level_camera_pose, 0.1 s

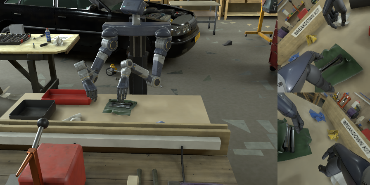R -316 826 1660, 0 100 0, 60 0 -80, 10, tips 15 29 124, 16 65 125, 6 43 74, -10 40 66, -21 39 60. L -132 854 1750, 0 100 -1, 23 1 97, 96, tips 15 12 123, 21 -104 125, 4 -106 125, -12 -107 122, -28 -104 102. Base. Camera 1744, 0 43 90, 100 1 0
R421707665500600500560500420010t500500500i500500500m500500500r500500500l500500500 L467714687500600499523501597096t500500500i500500500m500500500r500500500l500500500 B500500500

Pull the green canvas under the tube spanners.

Ri499500500l499500500 L466717688500600498521502598096i500499500
